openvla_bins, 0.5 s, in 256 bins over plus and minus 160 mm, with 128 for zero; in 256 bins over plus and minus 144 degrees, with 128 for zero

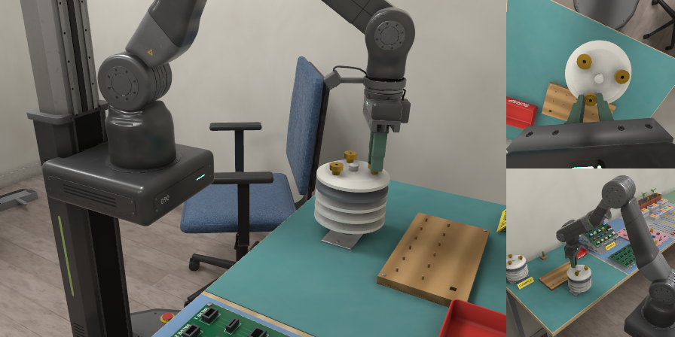R 220 -13 853, 0 92 39, 9 -39 92, 22. Base. Camera 480, 0 -92 -39

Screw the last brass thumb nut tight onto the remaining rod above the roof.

127 128 129 128 93 113 86 128 128 128
